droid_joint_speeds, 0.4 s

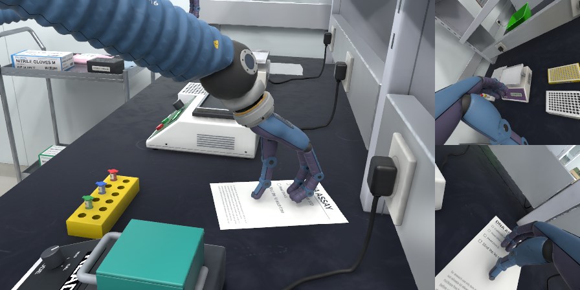R joints -5 120 -9 99 87 -36 51, 674 -740 22, -2 2 -100, 89 -45 -3, 48, tips 15 10 144, 23 73 142, 6 73 142, -10 74 137. L joints 104 13 -67 82 56 -98 60, 842 -83 245, 0 0 -100, -100 0 0, 116, tips 15 27 139, 23 -111 142, 6 -111 142, -10 -112 137. Torso joints 225. Camera 239 -1185 373, 52 75 -40, 83 -56 2

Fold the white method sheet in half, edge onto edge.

[-0.06, -0.02, 0.02, -0.01, -0.05, 0.03, 0.04, 0.59, 0.000, 0.000, 0.000, 0.000, 0.000, 0.000, 0.000, 0.000, 0.000, 0.000, 0.000, 0.000, -0.01, 0.00, 0.00, 0.00, 0.00, 0.00, 0.00, 0.00, 0.000, 0.000, 0.000, 0.000, 0.000, 0.000, 0.000, 0.000, 0.000, 0.000, 0.000, 0.000, 0.003]
